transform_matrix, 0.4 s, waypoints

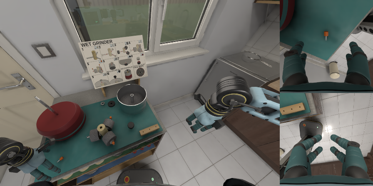R 305 -256 1040, 0 -1 -100, 18 -98 1, 21, tips 19 -19 131, 19 18 131, -19 18 131, -19 -18 131. L 194 439 888, -4 3 -100, -63 -78 0, 112, tips 19 66 132, 19 -65 132, -19 -65 131, -19 65 131. Base. Camera 131 0 1444, 68 -1 -73, -1 -100 0
right matrix: 0.983 0.181 -0.001 0.305 0.181 -0.983 -0.010 -0.256 -0.002 0.010 -1.000 1.040; gripper: 0.021; thumb: 0.019 -0.019 0.131; index: 0.019 0.018 0.131; middle: -0.019 0.018 0.131; ring: -0.019 -0.018 0.131
left matrix: 0.777 -0.628 -0.040 0.194 -0.627 -0.778 0.033 0.439 -0.052 -0.001 -0.999 0.888; gripper: 0.112; thumb: 0.019 0.066 0.132; index: 0.019 -0.065 0.132; middle: -0.019 -0.065 0.131; ring: -0.019 0.065 0.131
base: 0.000 0.000 0.000

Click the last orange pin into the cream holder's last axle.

right matrix: 0.983 0.181 0.000 0.305 0.181 -0.983 -0.010 -0.256 -0.002 0.009 -1.000 1.040; gripper: 0.020; middle: -0.019 0.019 0.131
left matrix: 0.764 -0.628 -0.148 0.197 -0.617 -0.778 0.116 0.437 -0.188 0.003 -0.982 0.891; gripper: 0.091; thumb: 0.019 0.054 0.132; index: 0.019 -0.054 0.132; middle: -0.019 -0.054 0.131; ring: -0.019 0.053 0.131
